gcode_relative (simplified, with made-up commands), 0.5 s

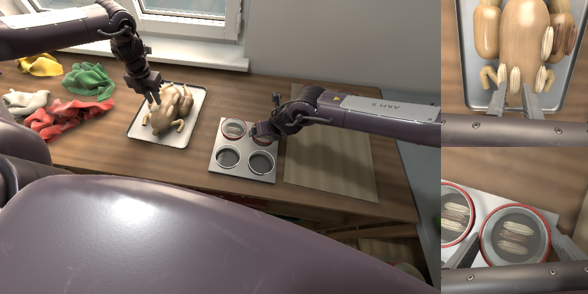R 533 -4 57, 35 21 -91, 51 -86 0, 99. L 485 417 120, 1 -5 -100, 11 -99 5, 22. Base. Camera 116 24 661, 44 16 -89, 34 -94 0

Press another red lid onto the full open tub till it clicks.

T1 G91 G1 X0.7 Y-0.2 Z-10.8 A0.0 B0.0 C0.0 S109.6
T2 G91 G1 X1.2 Y-1.9 Z-18.4
